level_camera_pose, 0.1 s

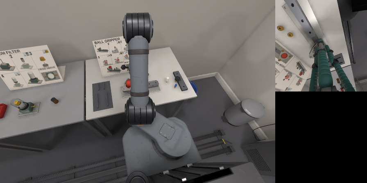R -4 721 502, 0 100 1, 49 0 -87, 30. Camera 844, 0 85 52, 100 0 0
R499680375500600501549500413030

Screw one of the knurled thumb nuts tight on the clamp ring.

R499680375500600500583500445030
